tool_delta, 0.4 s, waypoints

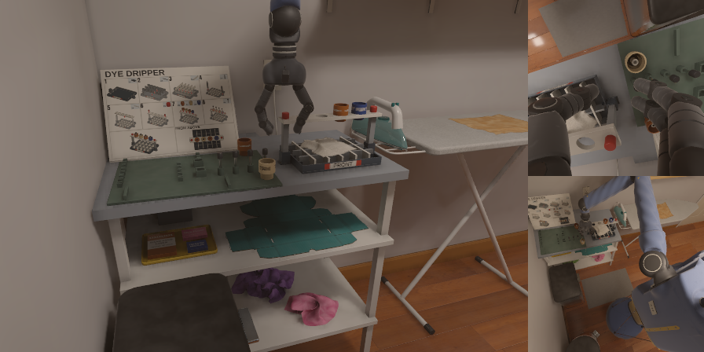R 52 254 945, 1 100 1, -100 0 7, 53, tips 0 -39 177, 15 37 178, -15 36 178. Base. Camera 402, 0 39 92, 100 0 0

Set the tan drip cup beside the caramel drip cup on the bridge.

R537540561499500482499t500500500i500500500m500500500 B500500500
